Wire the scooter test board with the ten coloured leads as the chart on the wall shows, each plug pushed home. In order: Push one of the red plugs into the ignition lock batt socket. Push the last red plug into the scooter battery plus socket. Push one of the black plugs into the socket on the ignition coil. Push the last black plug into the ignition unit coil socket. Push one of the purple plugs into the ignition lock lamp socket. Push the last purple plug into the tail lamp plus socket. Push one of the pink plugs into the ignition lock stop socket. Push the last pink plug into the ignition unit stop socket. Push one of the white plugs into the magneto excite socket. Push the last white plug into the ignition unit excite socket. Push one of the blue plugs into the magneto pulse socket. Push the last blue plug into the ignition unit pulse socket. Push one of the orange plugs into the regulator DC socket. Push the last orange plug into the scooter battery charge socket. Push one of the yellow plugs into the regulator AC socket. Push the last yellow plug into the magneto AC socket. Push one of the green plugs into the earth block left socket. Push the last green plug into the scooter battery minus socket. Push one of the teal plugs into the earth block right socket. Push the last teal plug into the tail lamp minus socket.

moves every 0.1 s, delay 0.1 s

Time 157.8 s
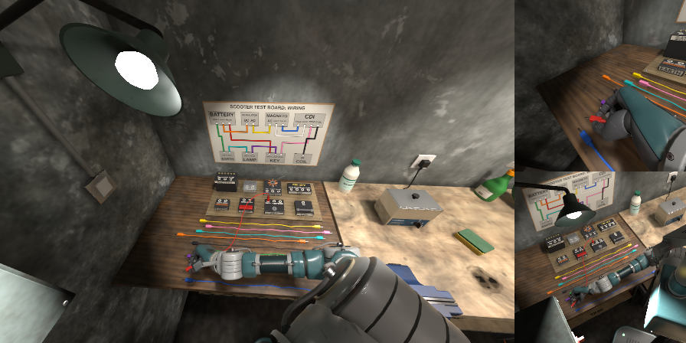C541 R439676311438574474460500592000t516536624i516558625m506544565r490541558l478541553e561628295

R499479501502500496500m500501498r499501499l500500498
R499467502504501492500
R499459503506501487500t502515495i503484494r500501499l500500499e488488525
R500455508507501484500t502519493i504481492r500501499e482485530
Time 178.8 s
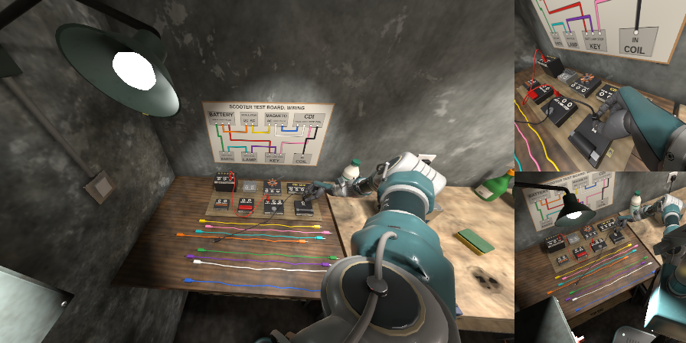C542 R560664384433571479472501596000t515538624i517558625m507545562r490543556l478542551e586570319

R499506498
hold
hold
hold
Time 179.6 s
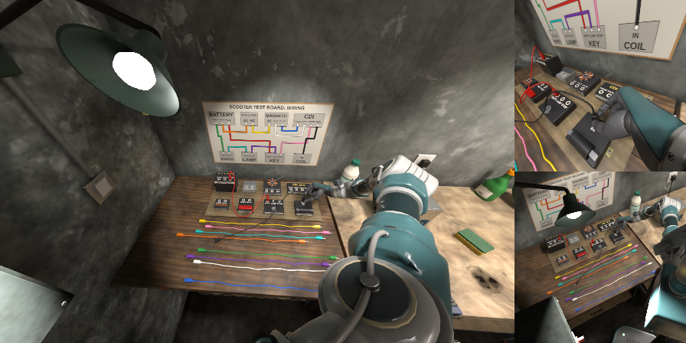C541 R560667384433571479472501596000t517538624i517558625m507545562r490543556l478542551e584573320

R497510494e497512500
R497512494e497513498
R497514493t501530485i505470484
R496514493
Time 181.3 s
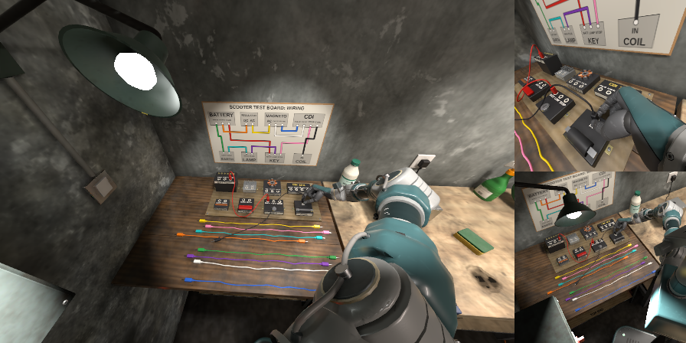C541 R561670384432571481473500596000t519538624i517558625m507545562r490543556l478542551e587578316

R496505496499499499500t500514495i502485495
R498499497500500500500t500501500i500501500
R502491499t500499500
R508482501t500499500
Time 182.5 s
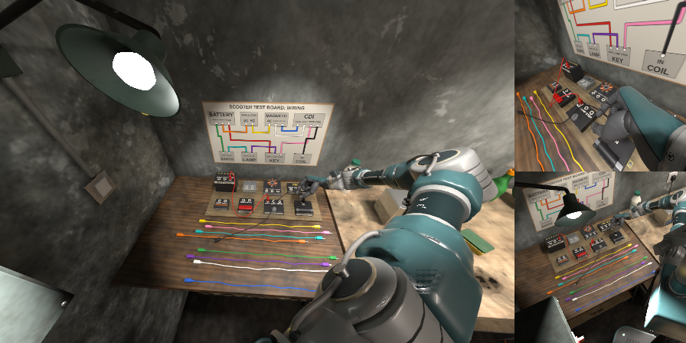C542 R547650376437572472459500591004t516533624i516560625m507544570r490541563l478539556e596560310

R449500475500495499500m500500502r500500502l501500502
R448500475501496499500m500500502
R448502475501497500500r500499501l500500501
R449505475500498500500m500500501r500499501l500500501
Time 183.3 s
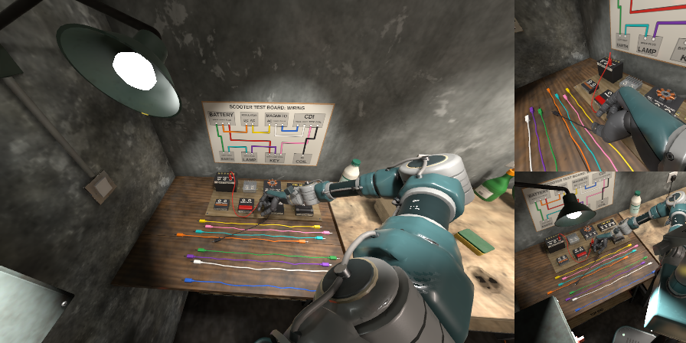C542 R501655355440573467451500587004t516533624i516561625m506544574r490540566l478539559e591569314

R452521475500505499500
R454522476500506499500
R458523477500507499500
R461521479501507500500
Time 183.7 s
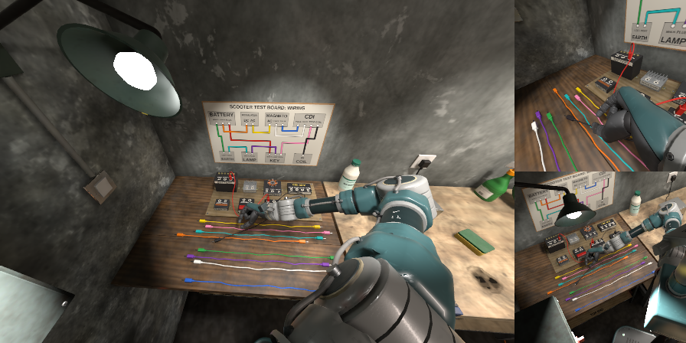C542 R483663347439574470457501590004t516533624i516561625m506544574r490540566l478539559e588583313

R467519483501506500500
R473516486501505499500
R482510491
R492505495500501500500
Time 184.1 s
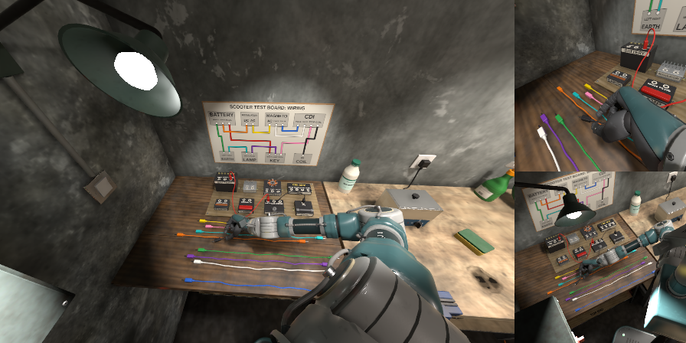C541 R469671340437574476465500594004t516533624i516561625m506544574r490540566l478539559e581604307

hold
hold
hold
hold
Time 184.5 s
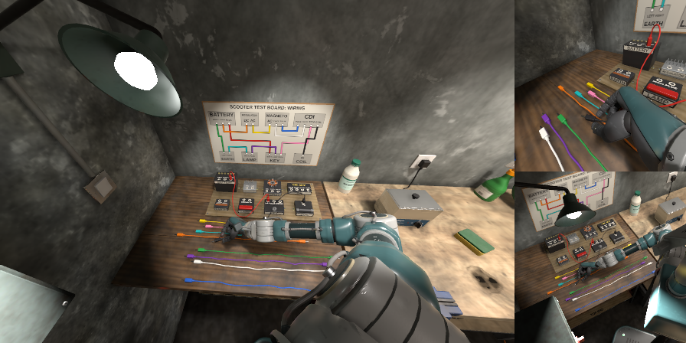C541 R467672339437574477466500594004t516533624i516561625m506544574r490540566l478539559e579606306

hold
R500500499
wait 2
R498500498
R489501496
R478502495
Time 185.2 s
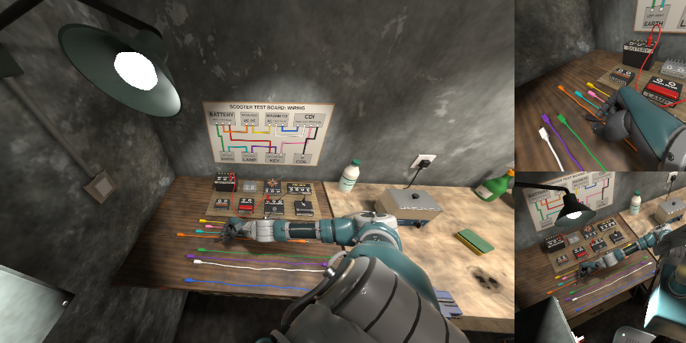C541 R466673339437574477466500594004t516533624i516561625m506544574r490540566l478539559e578608306

R473504495501499500500
R475505496
R484508497
R493511498
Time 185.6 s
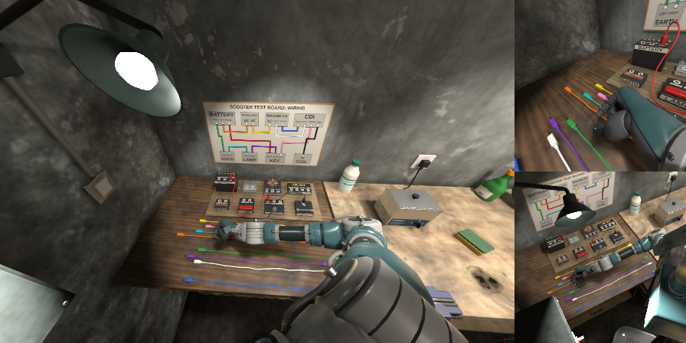C541 R457674338437574477465500594004t516533624i516561625m506544574r490540566l478539559e572613307

R502508500
R509503502
R512500504
R511499503
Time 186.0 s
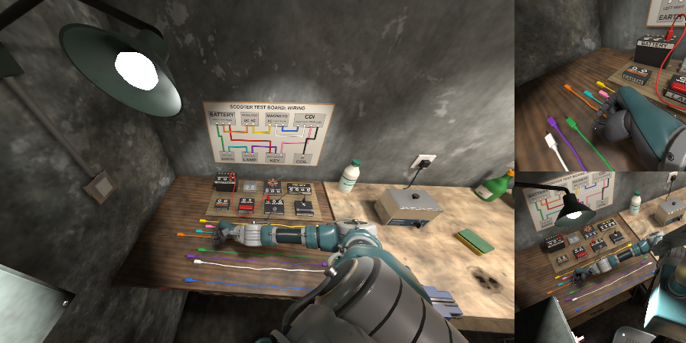C541 R457678338437574477465499594004t516533624i516561625m506544574r490540566l478539559e571614306

R511499503
R510499502
R505500501
R499501498
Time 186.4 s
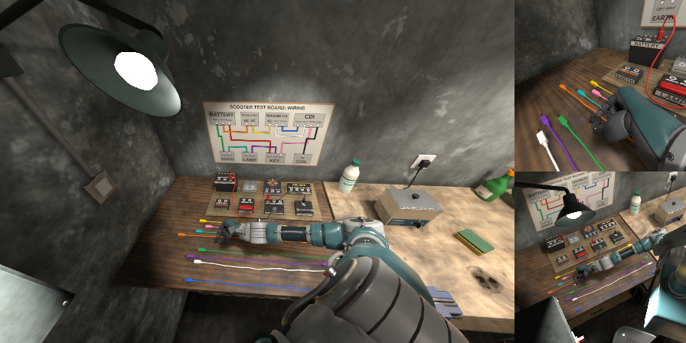C541 R461677340437574477465500594004t516533624i516561625m506544574r490540566l478539559e574612306

R497501498
R498501498
Ri499501500
hold
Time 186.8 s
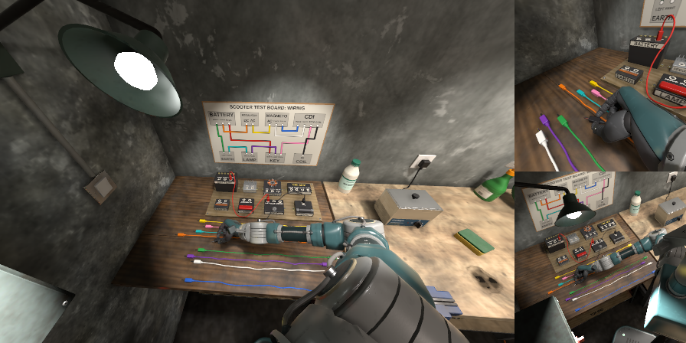C541 R461678340437574477465499594004t516533624i516560625m506544574r490540566l478539559e573612306

hold
R499500498i499502501
R499499498
R499498498
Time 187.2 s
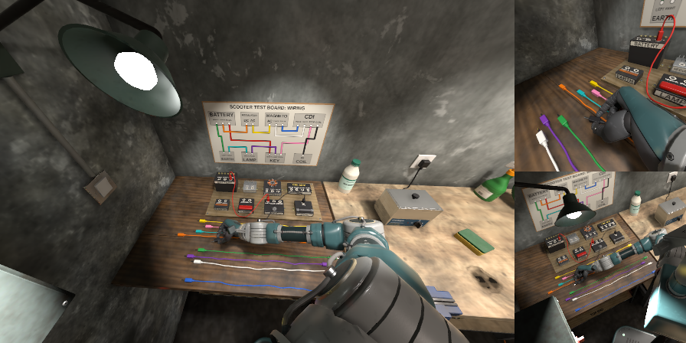C541 R461677340437574477465499594004t516533624i515560626m506544574r490540566l478539559e573612306

hold
hold
hold
Rt499501501i500496500
Rt500504501i501493500
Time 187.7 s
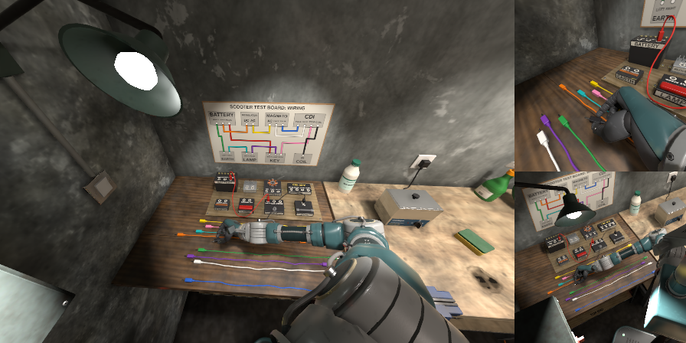C541 R461677340437574477465500594004t516533624i515561626m506544574r490540566l478539559e573612306

Rt500505500i501492499
Rt500503499i501496499
Rt501514495i503485494m500500499r500501499l500501499
Rt503526489i505473487m500500497r500500497l501501498
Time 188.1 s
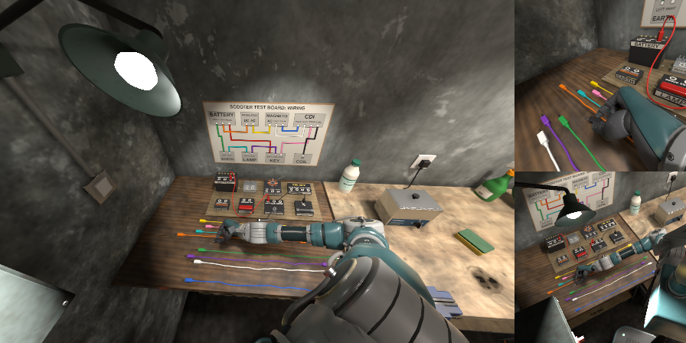C541 R461677340437574477465500594001t515535625i516557626m506544574r490540566l478539559e573612306

Rt504534483i506467481l501501497
Rt504533484m500500497r500500497
Ri506467482m500500497r500500497l501500498
Rm500500497r500500497l500500498
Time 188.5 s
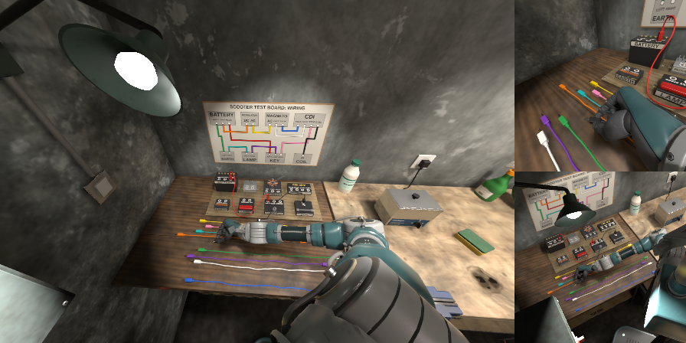C541 R461677340437574477465500594000t514536624i517556626m506544570r490540562l479540556e573612306

R500498499t506533484m500500497r500500497l500500498
R501490499500500499500
R504479499501500497500m500500497r500501497l500501498
R510468501503501493500
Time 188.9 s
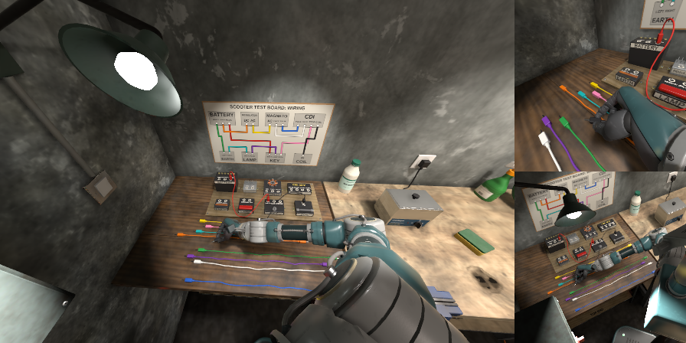C541 R461674340438575477465500594000t514536624i516556626m506544567r490540559l479540554e574611307

R516462502505501489500m500500497r500501498l500501498e514466517
R526462505505502486500e517458518
R536466508506502485500
R543473509506502485500t507532484m500501499r500501499l500501499
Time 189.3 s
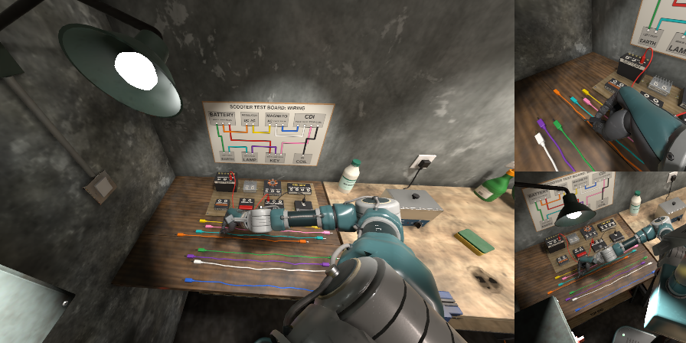C541 R470660343451586484467499594000t514536624i516556626m506544564r490541557l478541552e580598313

R546478509506502484500
R547483510506502484500
R547485511506501485500r499501499
R548488511506501485500
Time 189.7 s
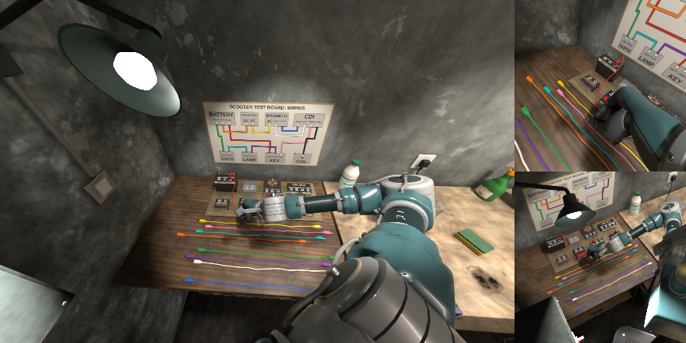C541 R494651348474596494469498595000t514536624i516556626m506545563r490542556l478542551e590575314

R548490511506502484500
R549492511506502484500
R549493511506502484500
R549495511506502484500
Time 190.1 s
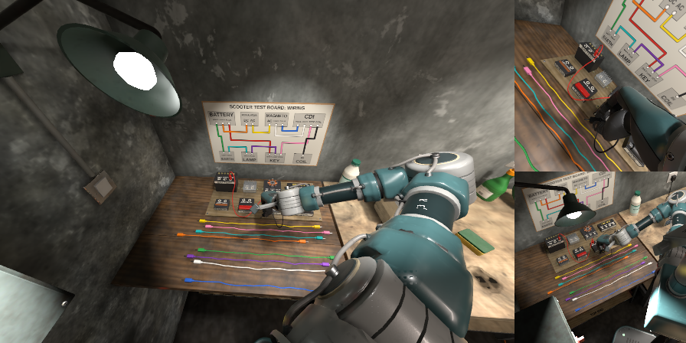C541 R516647354497600503471496596000t514536624i516556626m506545563r490543556l478542551e595559311

R549498511506502485500
R549499511507501485500
R549500511507501484500
R549500512506502484500
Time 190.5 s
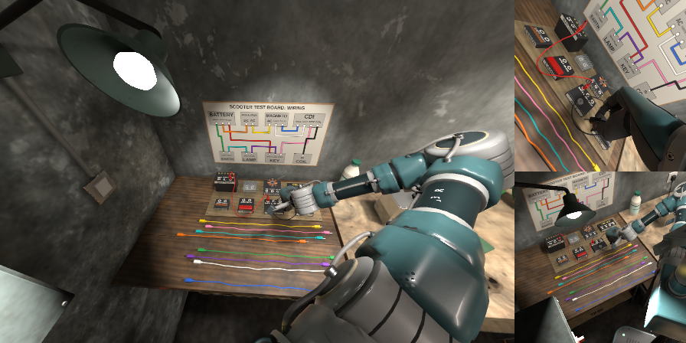C541 R538647359519597512472494596000t514536624i516556626m506545563r490543556l478542551e596547309

R549500514506502484500
R545500519507502485500
R541501526507501485500
R532501535506501484500
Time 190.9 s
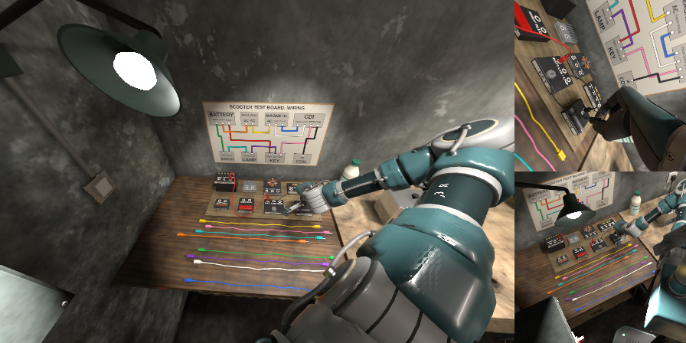C541 R558647368541589520473491596000t514536624i516556626m506545563r490543556l478542551e595544308

R523500543506501484500t508532485
R512501549507501484500
R505502551507501485500
R500504547507501486500
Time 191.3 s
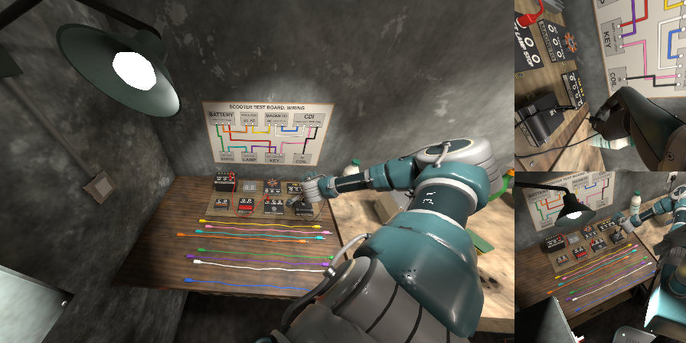C541 R566648386558577525472490595000t517536624i516556626m506545563r490543556l478542551e595554310

R499507541506501488500
R499513531504500493500t503532484
R499515521502500497500
R499510510
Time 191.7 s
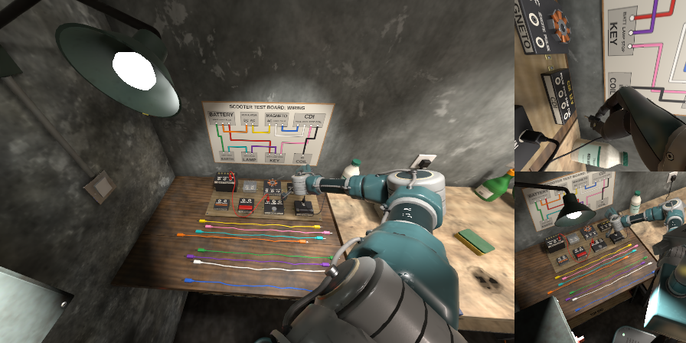C542 R567652402569567529472488595000t519536624i516556626m506545563r490543556l478542551e591575313

Rt501532485
hold
hold
hold
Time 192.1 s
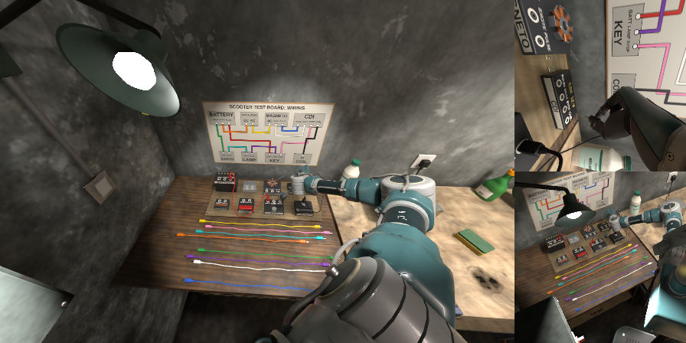C542 R567654404569566529471488595000t519536624i516556626m506545563r490543556l478542551e589580313

hold
Rt500532484i507466481
R499499499497500499500
R499498500492500496500
R499499501488500494500
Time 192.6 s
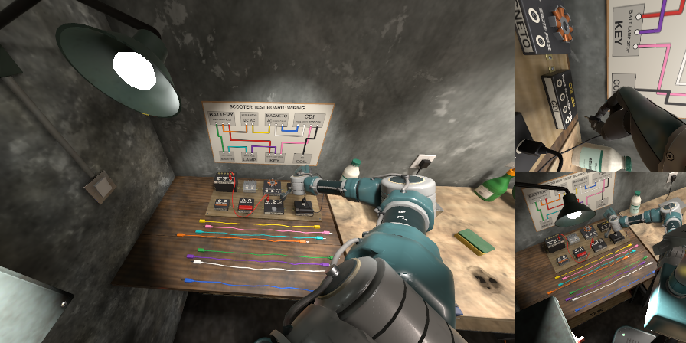C542 R567654404569566528471490595000t518536624i516556626m506545563r490543556l478542551e588580314

R499500501487500494500
R499501500489500495500
R499500499494500497500
hold
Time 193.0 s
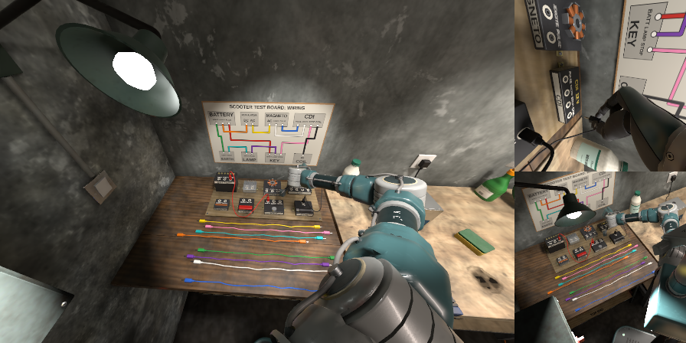C542 R566654404575564516471510595000t517536624i516556626m506545563r490543556l478542551e585582316

hold
hold
hold
R501506496503500501500
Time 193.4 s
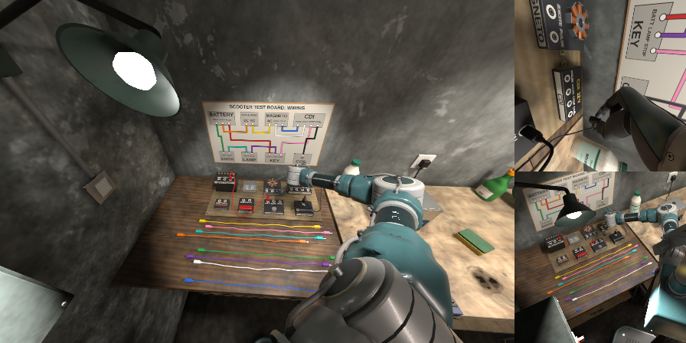C542 R566654404575564516471511595000t516536624i516556626m506545563r490543556l478542551e585582316

R502513494505500501500
R502517493506500502500
R501516495506499502500e499505499
R501512497
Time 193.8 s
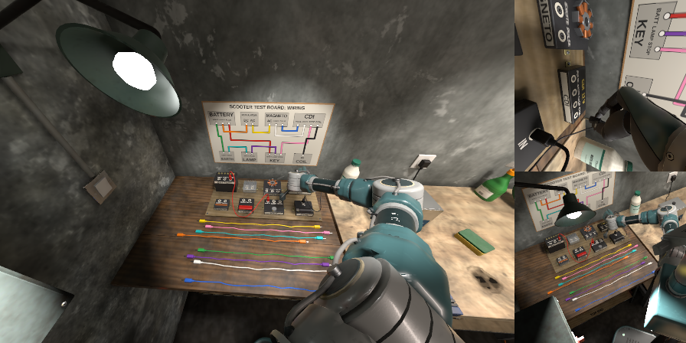C542 R567660403574564520471503596000t516536624i516556626m506545563r490543556l478542551e585584315

R501507498
R500505498t502532485
R499504498
hold
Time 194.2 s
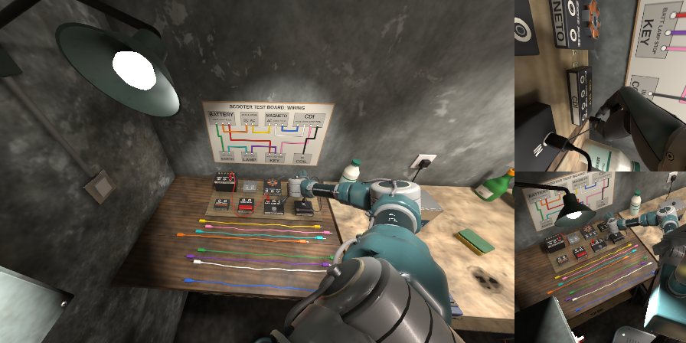C542 R567663403573564522470502595000t515536624i516556626m506545563r490543556l478542551e585585315

R500501499
hold
Rt510531485
hold
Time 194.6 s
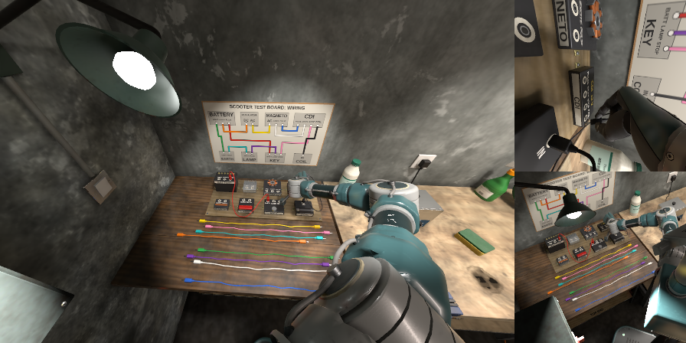C542 R567664403573564522470502595000t508537623i517555626m506545563r490543556l478542551e585586315

Rt514531485
R500498498
Rt515531485
hold
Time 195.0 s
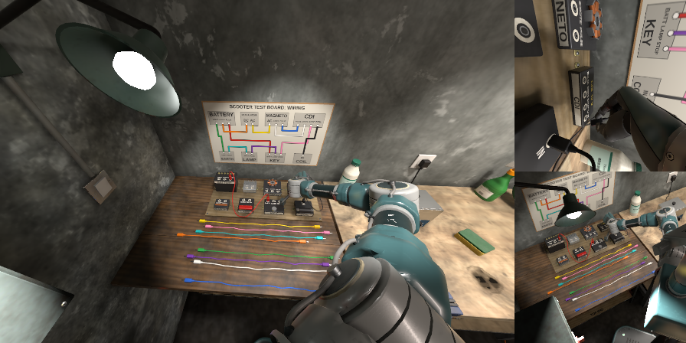C542 R567664403573564522470502595000t507537623i517555626m506545563r490543556l478542551e585586315

Rt516532485i506468482
hold
hold
hold
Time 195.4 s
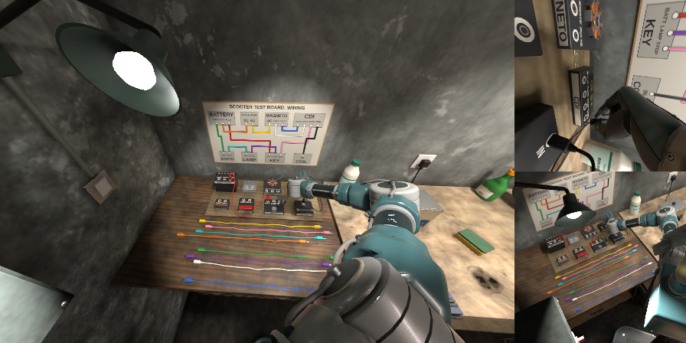C542 R567664403573564522470502595000t512536624i517555626m506545563r490543556l478542551e585586315

hold
Rt512531486i506470484
Rt512528488i505474487
Rt511525490i504476489
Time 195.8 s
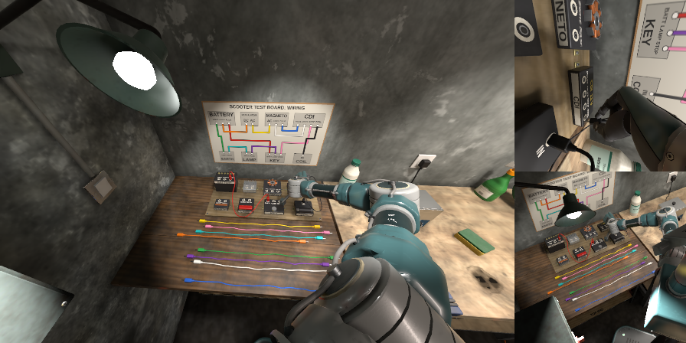C542 R567664403574564522470502595000t513535624i516555626m506545563r490543556l478542551e585586315

Rt510523491i504478490
R500500499t509522492i504479491
Rt508521492i503480491
Rt508520493i503481492
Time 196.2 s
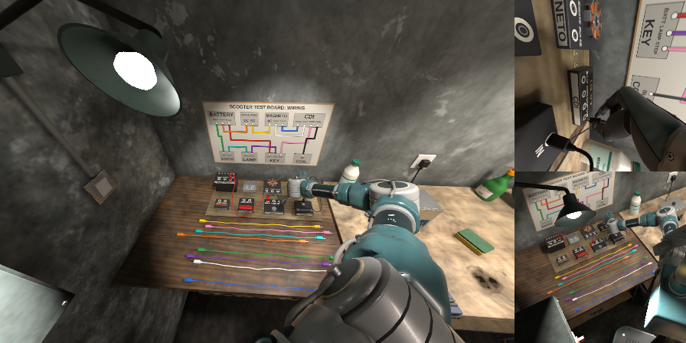C541 R567663403574564522470502595001t516535625i516556626m506545563r490543556l478542551e585586315

Rt507520493i503482492
Rt507519493
Ri503482493
Rt506519493
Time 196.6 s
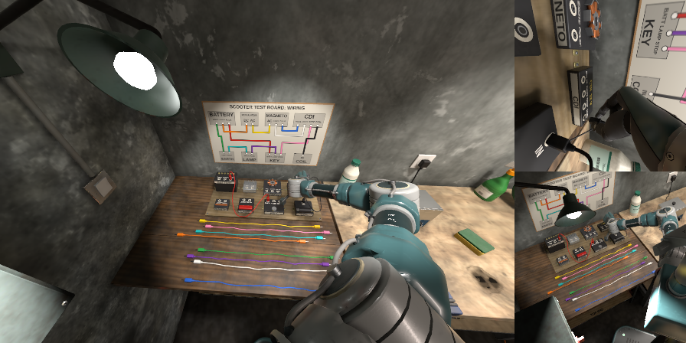C541 R567663403574564522470502595001t517535625i516556626m506545563r490543556l478542551e585586315

R500500498
R500497498500501500500t505518494
R499495499
R497497501
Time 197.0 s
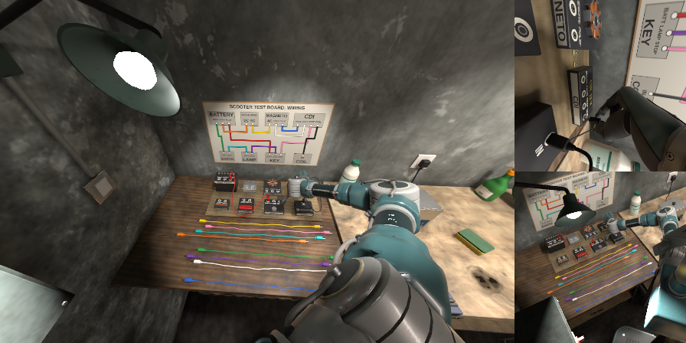C542 R567663403574564521471502596001t519535625i516556626m506545563r490543556l478542551e585585315

R497499501t500518494
R498501499
R499501498
R500503498
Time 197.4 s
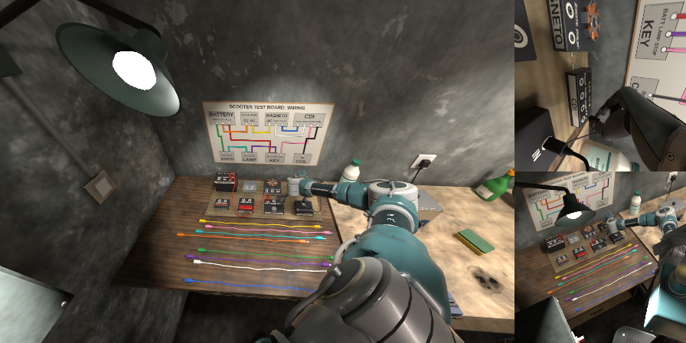C542 R566663403574564521471502596000t520535625i516556626m506545563r490543556l478542551e584586315

R500505499t499517494
hold
R501504499500500500500
hold
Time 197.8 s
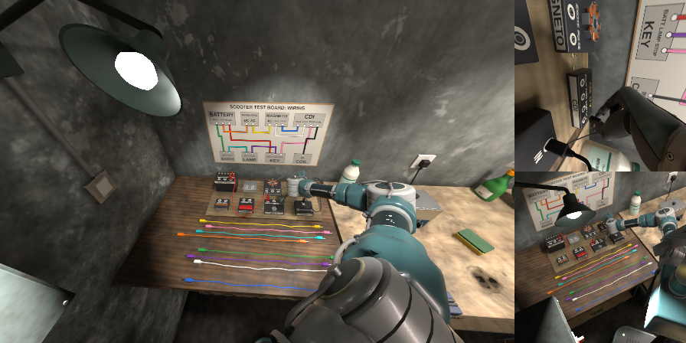C541 R566663404574564521471501596000t518535625i516557626m506545563r490543556l478542551e584587316

hold
hold
R500498497
R500494497
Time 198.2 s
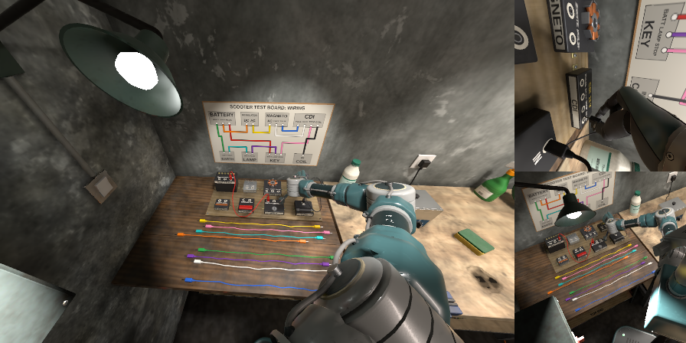C541 R567663404574564521471501596000t518535625i516557626m506545563r490543556l478542551e584587316

R501493498t500517494i504480492
hold
hold
Ri495480490
